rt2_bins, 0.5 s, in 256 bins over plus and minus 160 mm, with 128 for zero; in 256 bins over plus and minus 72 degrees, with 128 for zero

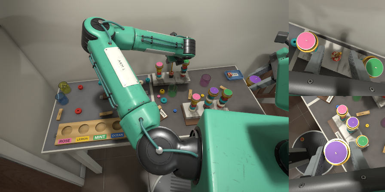R 369 -54 339, 7 49 -87, 99 -13 0, 46. L 640 230 170, 53 25 -81, 43 -90 0, 46. Base. Camera -59 250 788, 57 13 -81, 15 -99 -4

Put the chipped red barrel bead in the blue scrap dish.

0 128 128 128 128 128 128 179 134 126 120 129 127 108 148 128 128 128
